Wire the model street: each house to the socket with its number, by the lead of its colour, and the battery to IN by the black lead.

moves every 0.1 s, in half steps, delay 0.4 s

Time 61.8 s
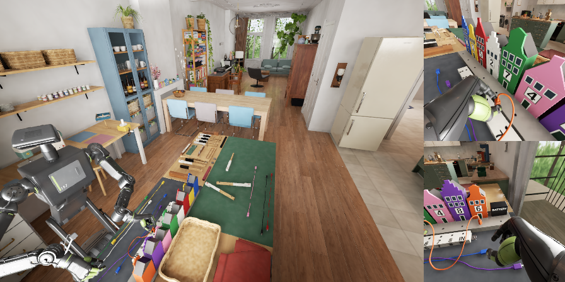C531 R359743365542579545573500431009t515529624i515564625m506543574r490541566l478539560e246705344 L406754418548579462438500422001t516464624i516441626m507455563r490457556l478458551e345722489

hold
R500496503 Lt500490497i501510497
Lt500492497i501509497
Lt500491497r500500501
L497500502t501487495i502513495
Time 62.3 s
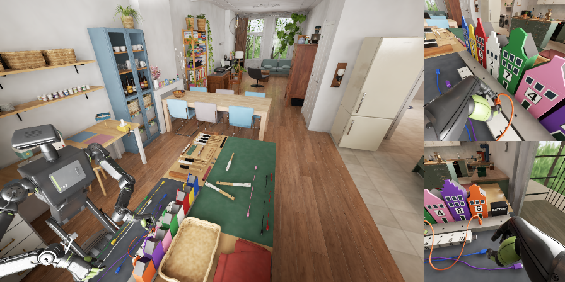C531 R359743366542579545573500431009t515529624i515564625m506543574r490541566l478539560e246705344 L406754418548579462438500422001t516464624i516440626m507455563r490457556l478458551e345722489

L494504502
L492508499t501486495i502514495r500500499
L492510499502500499500
L493510501
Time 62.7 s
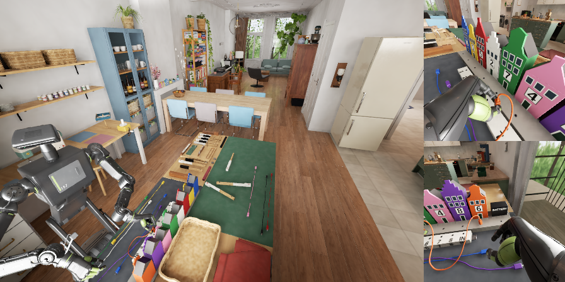C531 R359742366542579545573500431009t515529624i515564625m506543574r490541566l478539560e246705344 L406754418548579462438500422001t515464624i516440626m507455563r490457556l478458551e345722489

L494508502
hold
hold
hold
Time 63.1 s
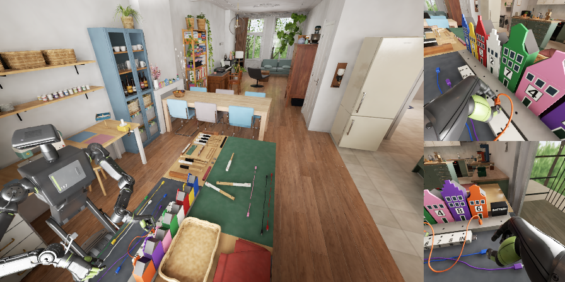C531 R359742366542579545573500431009t515529624i515564625m506543574r490541566l478539560e246705344 L405756418548579463438501422000t515463624i516441626m507455563r490457556l478458551e344723488

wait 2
L498498501502500499500
L498500501
L498502501502500499500
L498506501
L498506501
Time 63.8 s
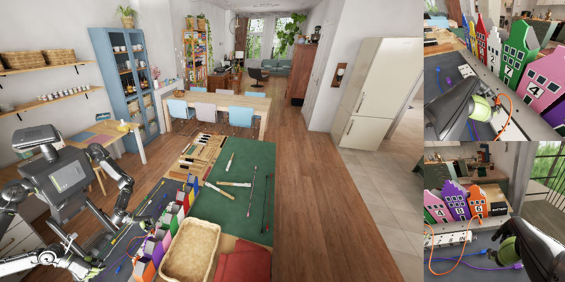C531 R359742366542579545573500431009t515529624i515564625m506543574r490541566l478539560e246705344 L404757418548579463438501422000t515463624i516441626m507455563r490457556l478458551e343724488

L498506501
L497510502
L495514504
L495518504t501485495i503516495
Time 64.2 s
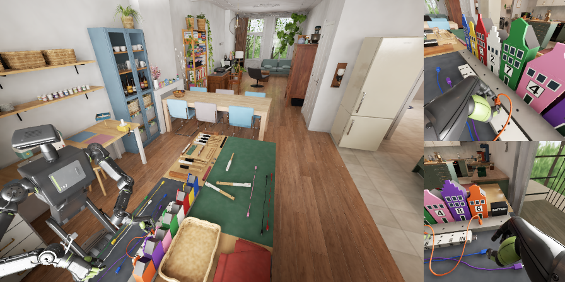C531 R359742366542579545573500431009t515529624i515564625m506543574r490541566l478539560e246705344 L404758417549579464438503422000t515463624i516441626m507455563r490457556l478458551e343724488

L497522502t500482493i503519493
L498518501t501480492i504522491
L497516502t501478491i504524490
Lt501475489i504527488
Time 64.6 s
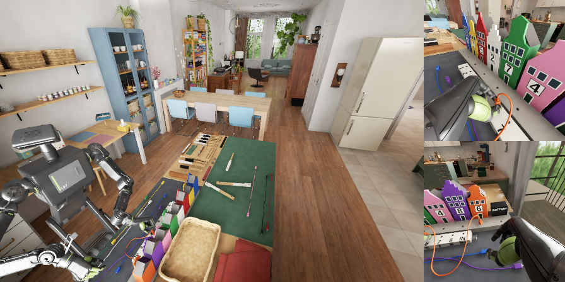C531 R359742366542579545573500431009t515529624i515564625m506543574r490541566l478539560e246705344 L404759417550579464438503422000t516463624i516441626m507455563r490457556l478458551e342724488

Lt502474489i502528487
L500500503
L500494503t503475489
Le506492498
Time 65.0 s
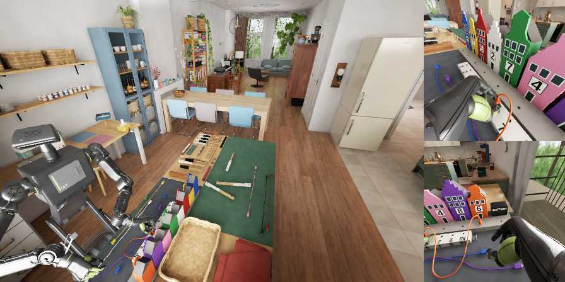C531 R359742366542579545573500431009t515529624i515564625m506543574r490541566l478539560e246705344 L404761417550579464438503422000t516462624i519441626m507455563r490457556l478458551e342725487

L500496503
Lt504482493i504521492
Lt503489496i502514495
Rt500499500i500502500 Lt502492498i501511497
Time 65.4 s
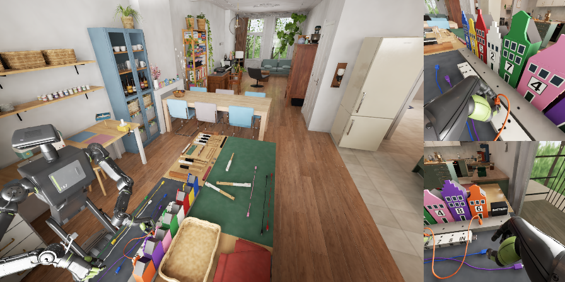C531 R359743366542579545573500431009t515529624i515564625m506543574r490541566l478539560e246705344 L404761417549579464438503422000t514462624i516440626m507455563r490457556l478458551e342725487

Lt500497499i499504499
Lt499500500i500499500
Lt500502500i499497500
Lt500504499i499495499
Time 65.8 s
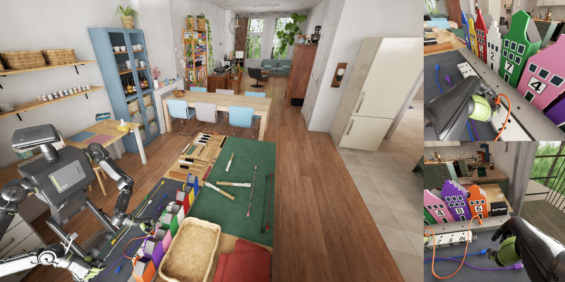C531 R359742366542579545573500431009t515529624i515564625m506543574r490541566l478539560e246705344 L404761417549579464438503422000t515462624i518440626m507455563r490457556l478458551e343724488

Lt501508500i499494499m500499503r500502504l501502502
Li500497499m500501504r500501504l501502505
Lt501504501m499501508r500502507l501502505
Li500501500m499500505l500500502
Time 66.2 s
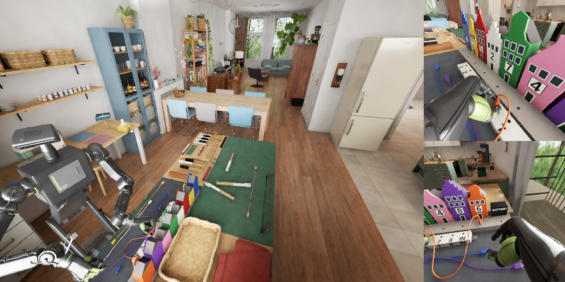C531 R359742366542579545573500431011t515528624i516565625m506543574r490541566l478539560e246705344 L404761417549579464438503422003t514465624i516438626m507455563r490457556l478458551e343724488

L497496502m500499504r500499503l500500502
L495494504m500500502r500500502
L491486507m500500502r500500502l501501503
L483476514m500500502l501500502
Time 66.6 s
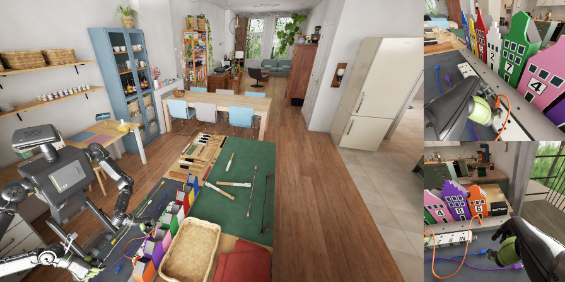C531 R359742366542579545573500431011t515528624i516565625m506543574r490541566l478539560e246705344 L404761417549579464438503422012t515472624i516434625m506456569r490459562l479461556e343724488

R498492504 L473462524m500500502r500500501
R498488504 L466450532l500500501
R498484501494498502500 L463444537507504502500
R497484500489496506500 L464448541514508504500m500500501
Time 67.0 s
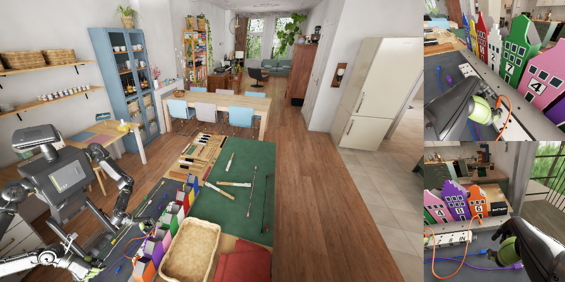C531 R359742366542579545573500431011t515528624i516565625m506543574r490541566l478539560e246705344 L403759418549579464438503422012t515472625i515434625m506456572r490460565l479461558e343724488

R495488497482496512500 L475460543523512507500e525486526
R492492496474494518500 L488474543531518511500
R492498496465492523500 L502486542540522512500
R492502496461492525500 L509494541544526514500
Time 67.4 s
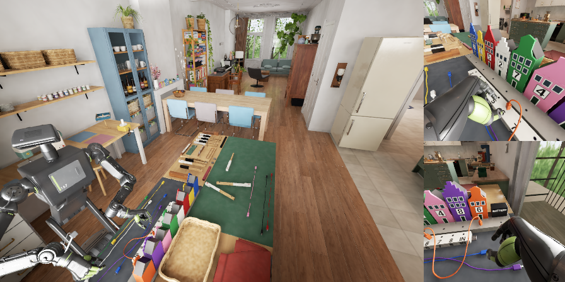C531 R359740365541581543573499432011t515528624i516565625m506543574r490541566l478539560e246704344 L396749424547581465436504423012t515472625i515434625m506456574r490459566l479461559e344726494

R492506496460490527500 L511500540548526516500
R491504495460490527500 L511500540548526516500
R491504495460492527500 L511500540548528516500e528464516
R490506497460492527500 L510502538548528516500e534452517
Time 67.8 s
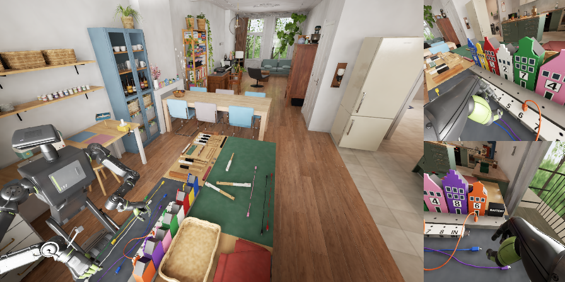C531 R357740363527593526577495436011t515528624i516565625m506543574r490541566l478539560e250702343 L393744433537591481426516435012t515472625i515434625m506456574r490459566l479461559e349722500

R489508496459490525500 L511502540547526514500e530452515
R491508495459490525500 L511502540545526515500e523462513
R491508495460492527500 L508504539546528517500
R491508495460492527500 L508506539548528516500
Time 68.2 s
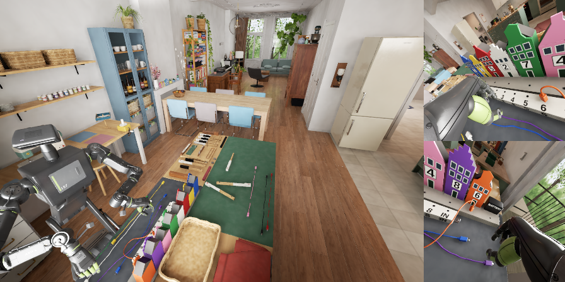C531 R354742360508600498582492444011t515528624i516565625m506543574r490541566l478539560e259701344 L395745443523597509412525460012t515472625i515434625m506456574r490459566l479461559e355715504

R489510496460490527500 L508504539547528514500
R489512496460490527500e537498514 L508504539547526514500
R489512496460492527500e537496514 L507506538545526515500
R489514493461492525500 L507510538544526514500
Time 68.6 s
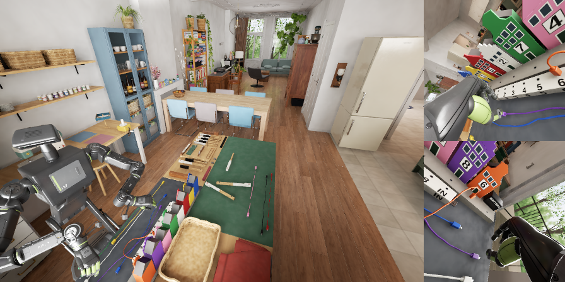C531 R352745358490594467587492452011t515528624i516565625m506543574r490541566l478539560e267700346 L398746452516591539404523487012t515472625i515434625m506456574r490459566l479461559e360707507

R491524495468492520500 L506520533538522513500
R492534496474494515500 L503530526529516510500
R494542499483496511500 L501538517518512506500
R496544498489498506500 L500542510510506503500
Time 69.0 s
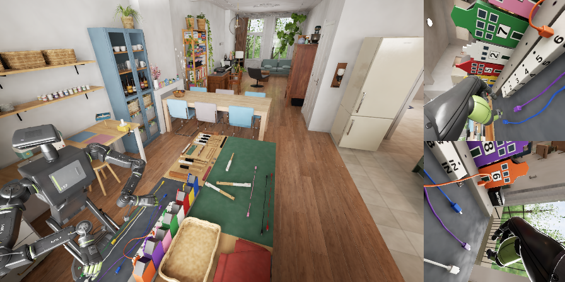C531 R349747355477577440592496461011t515528624i516565625m506543574r490541566l478539560e275700349 L400747461517575564401511513012t515472625i515434625m506456574r490459566l479461559e363703509

R497536500 L500536503504502502500
R498524501 L497524500
R498512501 L498510501
hold
